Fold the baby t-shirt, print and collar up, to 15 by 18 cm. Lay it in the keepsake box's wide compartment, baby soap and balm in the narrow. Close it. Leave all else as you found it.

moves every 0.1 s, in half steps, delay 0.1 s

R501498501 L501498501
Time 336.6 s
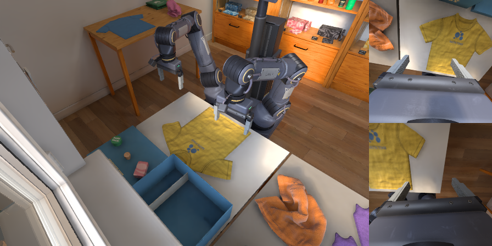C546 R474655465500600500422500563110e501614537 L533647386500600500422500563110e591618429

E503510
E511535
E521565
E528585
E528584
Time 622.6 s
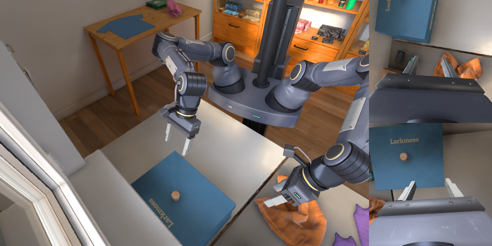C546 R483649369473593474431500572077e473602457 L553655323453588511562524575060e627588379

R486492590502500496500
R486494585e477486575
R484494582e480488572
R484496575502500499500e487488568
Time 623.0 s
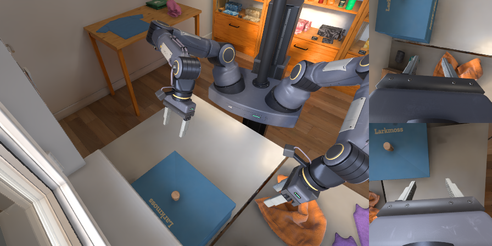C546 R480648387475593475430500572077e467598474 L553655323453588511562524575060e627588379

R486496566e491490560
R487498558502500499500
R488498548502500499500
R493498530
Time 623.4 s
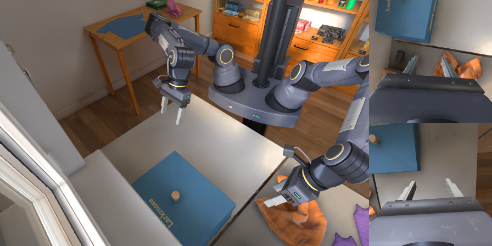C546 R477647401475594475430500572077e465595488 L553655323453588511562524575060e627588378

R499498513
hold
hold
hold
hold
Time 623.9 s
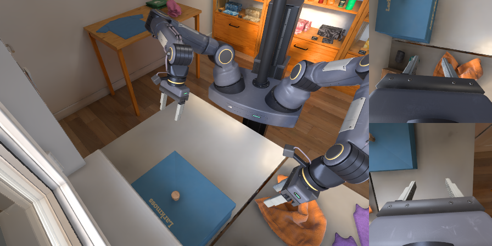C546 R476647404475594476430500572077e465594492 L553655323453588511562524575060e627588378

hold
R502498499
hold
hold
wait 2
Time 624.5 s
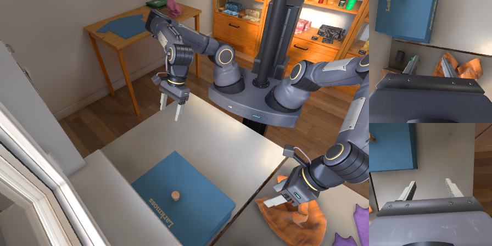C546 R476647404475594476430500572077e465594492 L553655323453588511562524575060e627588378

hold
hold
hold
hold
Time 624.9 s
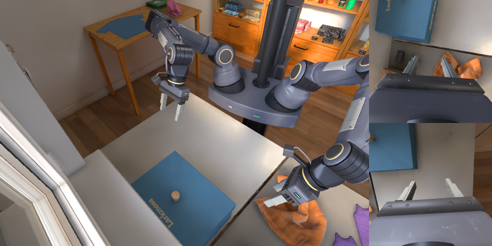C546 R476647404475594476430500572077e465594492 L553655323453588511562524575060e627588378

hold
hold
hold
hold
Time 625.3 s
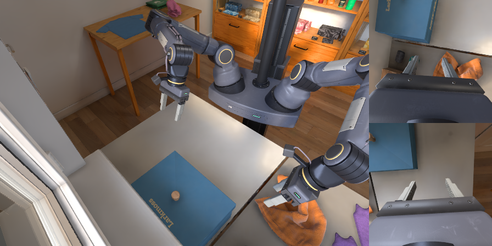C546 R476647404475594476430500572077e465594492 L553655323453588511562524575060e627588378

done
